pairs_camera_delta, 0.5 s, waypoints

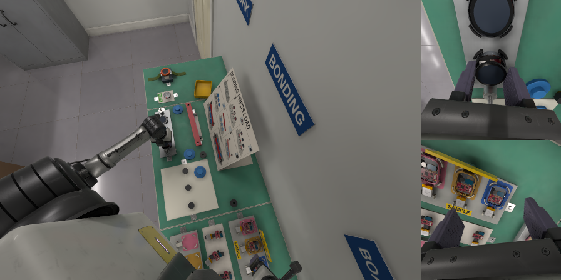R 200 478 596, 16 27 95, 71 64 -30, 94. L -234 8 850, 0 36 93, 100 -5 2, 44. Base. Head 41 69. Camera 845, 0 -36 -93

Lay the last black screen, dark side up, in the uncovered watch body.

R: position x=-1 y=+0 z=+0 | L: position x=+0 y=+2 z=+5 rotation rx=+0.2 ry=+0.0 rz=+0.0 grip=-3 | base forward=+0 left=+0 turn_left=+0.0
